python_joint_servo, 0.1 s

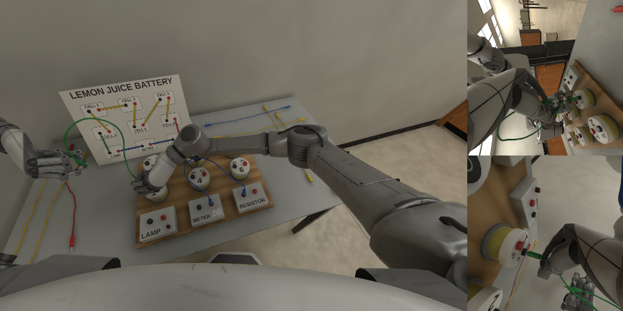R joints 65 8 -85 78 -38 41 16, 368 324 120, 2 91 -42, -100 2 0, 0, tips 18 41 123, 19 60 125, 7 47 80, -11 44 71. L joints -2 108 -36 99 -16 86 -20, 370 429 227, 37 -74 -56, 89 45 -1, 0, tips 18 -42 122, 20 -63 123, 7 -49 68, -11 -46 60. Torso joints 778. Base. Camera 128 7 617, 59 2 -81, 4 -100 0
right.servo_j([1.143, 0.134, -1.488, 1.358, -0.669, 0.720, 0.286])
right.gripper.move(0.000)
right.move_thumb(0.018, 0.041, 0.123)
right.move_index(0.019, 0.060, 0.125)
right.move_middle(0.007, 0.047, 0.080)
right.move_ring(-0.011, 0.044, 0.071)
left.servo_j([-0.039, 1.879, -0.621, 1.734, -0.281, 1.504, -0.343])
left.gripper.move(0.000)
left.move_thumb(0.018, -0.042, 0.122)
left.move_index(0.020, -0.063, 0.123)
left.move_middle(0.007, -0.049, 0.068)
left.move_ring(-0.011, -0.046, 0.060)
torso.move(0.778)
base.move(0.000, 0.000, 0.000)

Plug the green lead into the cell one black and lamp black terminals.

right.servo_j([1.135, 0.130, -1.491, 1.351, -0.671, 0.721, 0.278])
right.move_thumb(0.019, 0.048, 0.121)
right.move_index(0.020, 0.054, 0.122)
right.move_middle(0.007, 0.047, 0.079)
right.move_ring(-0.011, 0.044, 0.070)
left.servo_j([-0.038, 1.878, -0.621, 1.733, -0.281, 1.505, -0.342])
left.move_thumb(0.019, -0.053, 0.118)
left.move_index(0.022, -0.050, 0.117)
left.move_middle(0.007, -0.048, 0.068)
